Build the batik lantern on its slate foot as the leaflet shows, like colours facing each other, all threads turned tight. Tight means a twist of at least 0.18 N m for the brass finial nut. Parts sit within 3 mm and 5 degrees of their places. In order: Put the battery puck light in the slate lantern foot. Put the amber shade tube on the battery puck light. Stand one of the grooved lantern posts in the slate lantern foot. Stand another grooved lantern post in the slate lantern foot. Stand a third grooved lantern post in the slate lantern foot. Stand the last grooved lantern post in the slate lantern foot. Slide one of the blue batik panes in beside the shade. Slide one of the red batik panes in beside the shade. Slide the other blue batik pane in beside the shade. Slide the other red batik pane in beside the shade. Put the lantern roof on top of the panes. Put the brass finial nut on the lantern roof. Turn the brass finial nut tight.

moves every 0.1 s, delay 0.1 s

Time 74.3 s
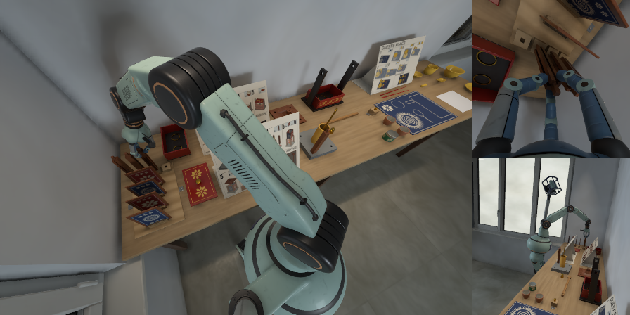C557 R395634349471595489412469465018t500485646i517509651m484509651e478539312 E468557

R501479500
R500483500
R500490500
hold
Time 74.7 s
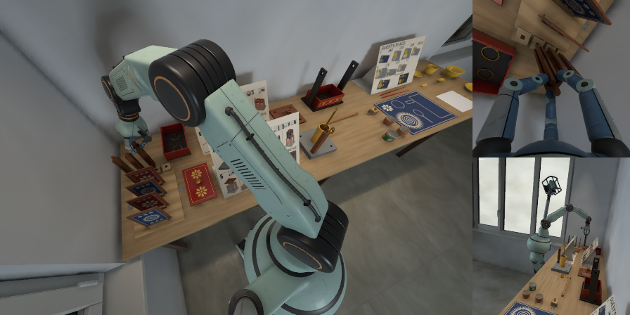C557 R395626349471595489412469464018t500485646i517509651m484509651e480536311 E468557

hold
R501490501
R504479503501500501500
R510472506502501501500
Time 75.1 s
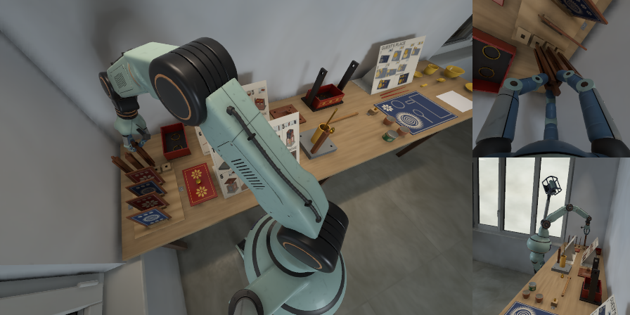C557 R396623349471595489412469464018t500485646i517509651m484509651e481535310 E468557

R518469509504503500500
R529466516507505500500
R540467522509507500500
R549471526509509499500
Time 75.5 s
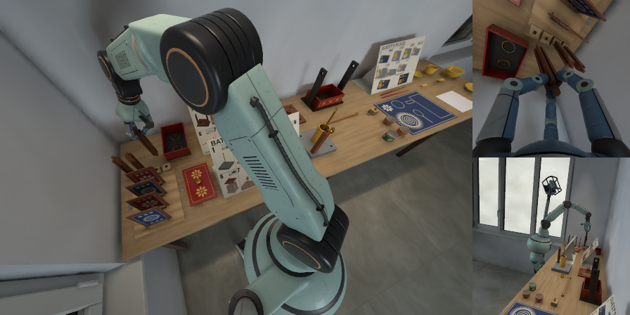C557 R406610355470595498410471467018t500486646i517509651m484509651e489526307 E468557

R553476527509511498500
R556482527509512498500
R556486527508513498500
R557489527506514497500
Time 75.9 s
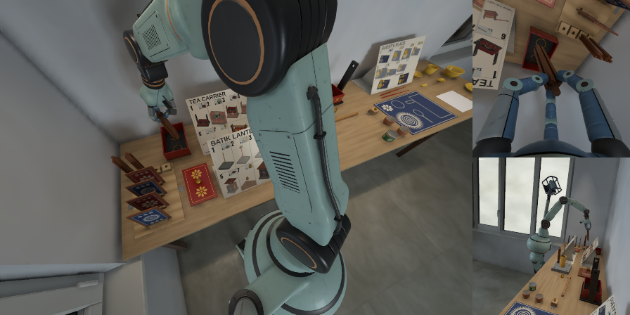C557 R432599369472595518405476481018t500486646i517509651m484509651e507513300 E468557

R558491526505514497500
R558493525503514498500
R560494525501515498500
R560496524500515499500
